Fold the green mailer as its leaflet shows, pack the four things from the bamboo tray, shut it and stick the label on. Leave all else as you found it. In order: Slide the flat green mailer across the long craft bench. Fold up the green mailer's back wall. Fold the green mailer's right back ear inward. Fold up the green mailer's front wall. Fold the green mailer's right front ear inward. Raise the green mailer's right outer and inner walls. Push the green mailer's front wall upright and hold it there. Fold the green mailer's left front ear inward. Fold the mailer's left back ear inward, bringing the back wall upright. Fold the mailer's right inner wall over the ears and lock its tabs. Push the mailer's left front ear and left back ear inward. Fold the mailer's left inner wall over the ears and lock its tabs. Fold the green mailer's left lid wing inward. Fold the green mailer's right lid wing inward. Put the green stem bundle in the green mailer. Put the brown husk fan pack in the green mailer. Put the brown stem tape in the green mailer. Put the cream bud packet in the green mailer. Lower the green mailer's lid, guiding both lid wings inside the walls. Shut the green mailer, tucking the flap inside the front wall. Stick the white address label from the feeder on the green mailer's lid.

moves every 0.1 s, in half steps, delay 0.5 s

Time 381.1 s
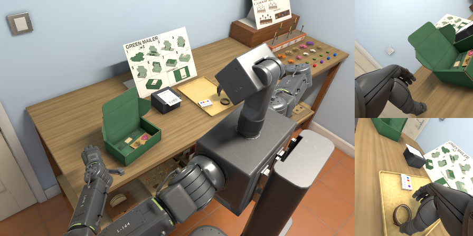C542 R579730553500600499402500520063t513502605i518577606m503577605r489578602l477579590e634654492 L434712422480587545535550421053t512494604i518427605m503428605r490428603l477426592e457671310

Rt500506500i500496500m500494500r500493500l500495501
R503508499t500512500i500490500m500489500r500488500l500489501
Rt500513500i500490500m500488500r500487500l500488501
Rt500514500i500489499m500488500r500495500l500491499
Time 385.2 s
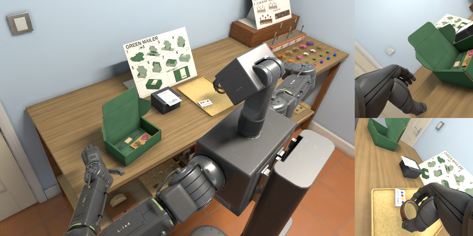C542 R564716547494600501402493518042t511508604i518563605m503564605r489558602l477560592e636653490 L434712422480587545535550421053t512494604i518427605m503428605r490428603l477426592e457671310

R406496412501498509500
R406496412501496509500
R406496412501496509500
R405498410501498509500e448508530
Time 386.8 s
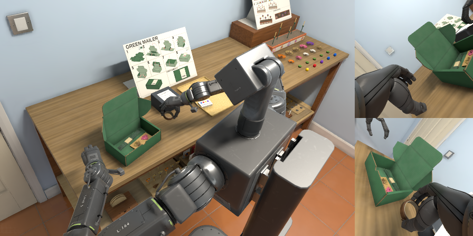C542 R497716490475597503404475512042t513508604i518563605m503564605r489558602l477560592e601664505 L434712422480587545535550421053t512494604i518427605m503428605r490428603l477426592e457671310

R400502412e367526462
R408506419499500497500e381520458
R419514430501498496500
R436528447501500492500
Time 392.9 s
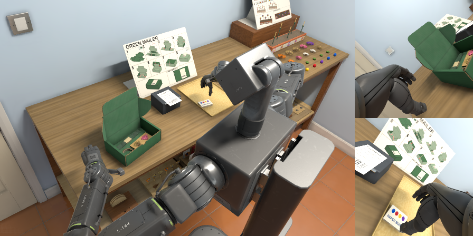C542 R550716547500600500456500590062t512502604i517577605m503577605r489577602l476578591e628656496 L434712422480587545535550421053t512494604i518427605m503428605r490428603l477426592e457671310

R503576499
R503576499
R503570499
R501558496504500501500
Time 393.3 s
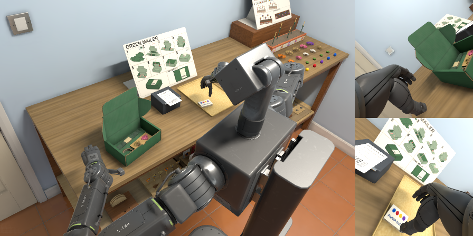C542 R550719547500600500456500590062t512502604i517577605m503577605r489577602l476578591e628656496 L434712422480587545535550421053t512494604i518427605m503428605r490428603l477426592e457671310

R501540496
hold
hold
Rt500503500i500496500m500497500r500497500l500498501
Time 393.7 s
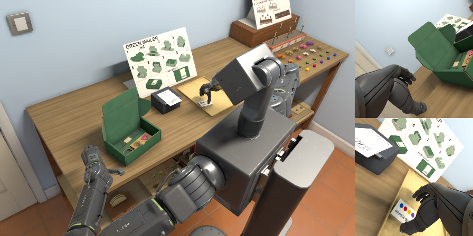C542 R550732547500600500456500590062t512502604i517577605m503577605r489577602l476578591e624659497 L434712422480587545535550421053t512494604i518427605m503428605r490428603l477426592e457671310

Rt500508500i500491500m500491500r500491500l501493501
Rt501513500i500487500m500488500r500488500l501489501
Ri500487500m500488500r500488500l500488500
R502506501t501513500i500495500m500488500r500495500l499491500
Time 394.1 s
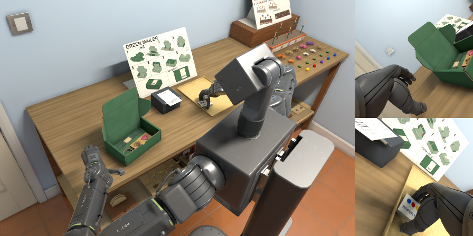C542 R550739547499600501456499590062t512502604i517577605m503577605r489577602l476578591e623661498 L434712421480587545535550421053t512494604i518427605m503428605r490428603l477426592e457671310

Rt501512500i500496500m500495500r500495500l500496500
Rt501500500i501500500m500495500l500498500
Rt501506500i500497500m500501500r500495500l500497500
Rt501513499i500495499m500500499r500499500
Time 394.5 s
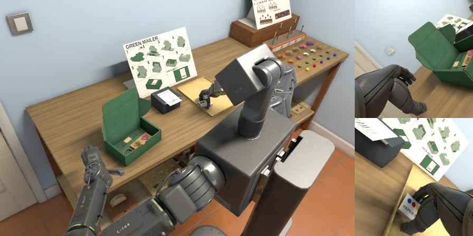C542 R550739546500600501456499590053t512504604i517568605m503572605r489569602l477570592e622661498 L434712421480587545535550421053t512494604i518427605m503428605r490428603l477426592e457671310

Rt502519499i500493499m500500499r500499500
R503504499t502518499m500498500r500497499
R502494501i500493499m500496500l500498500
R502478501t501518498i500491498
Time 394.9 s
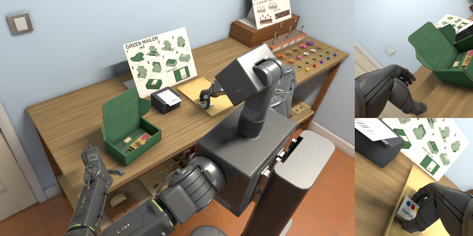C542 R550739546500600501456499590043t512506604i518561605m503562605r489562602l477562592e622661498 L434712421480587545535550421053t512494604i518427605m503428605r490428603l477426592e457671310

R501444503m501496499l500498500
R503408499500500500500
R503384497498500499500m500496499
R501384496
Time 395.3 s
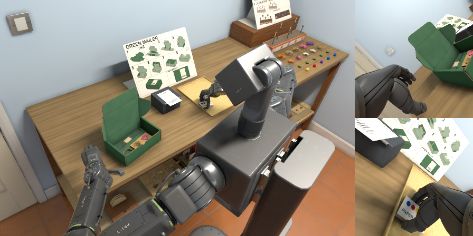C542 R550739546500600501456499590041t512507605i518560605m503562605r489562602l477560592e622661498 L434712421480587545535550421053t512494604i518427605m503428605r490428603l477426592e457671310

R501418498
hold
R500486500
hold
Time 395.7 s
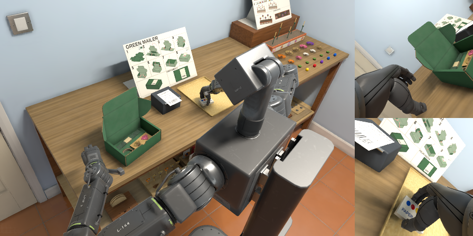C542 R550729547500600501456499590040t513508605i518560605m504561605r489561602l477557592e626657497 L434712422480587545535550421053t512494604i518427605m503428605r490428603l477426592e457671310

hold
hold
R472498471507488505500
R444498443514478509500t499517498r501497500
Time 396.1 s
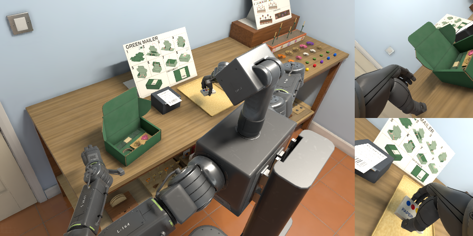C542 R550717547500600500456500590040t513508605i518560605m503561605r489561602l477557592e628655496 L434712422480587545535550421053t512494604i518427605m503428605r490428603l477426592e457671310

R423498421517470513500
R417498414517470513500
R418498410515470512500
R420498409511472510500
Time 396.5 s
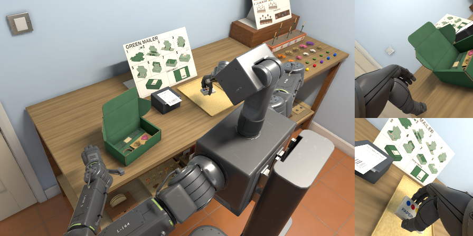C542 R550716547500600500456500590040t513508605i518560605m503561605r489561602l477557592e628655496 L434712422480587545535550421053t512494604i518427605m503428605r490428603l477426592e457671310

R423498408509472510500e462514518
R422498405507474509500e452514521
R422496405507474509500
R422496405507474509500
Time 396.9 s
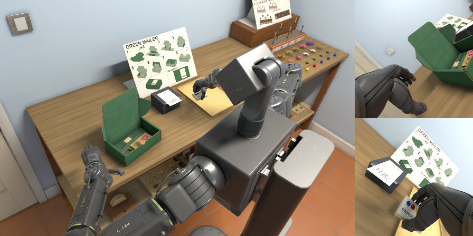C542 R535716533492599510440487579040t512508605i518560605m503561605r490562603l477557592e625657497 L434712422480587545535550421053t512494604i518427605m503428605r490428603l477426592e457671310

R424498406507472509500
R424498406507472511500
R424498406507474511500
R422498405507476509500e421530513
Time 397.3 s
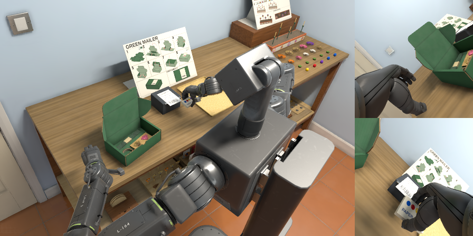C542 R521716517485598514430479568040t512508605i518560605m503561605r490562603l477557592e618660500 L434712422480587545535550421053t512494604i518427605m503428605r490428603l477426592e457671310

R418498404e400534510
R412500402503494503500e379538505
R406502402499502502500e362542494
R403504405498506499500e353540482
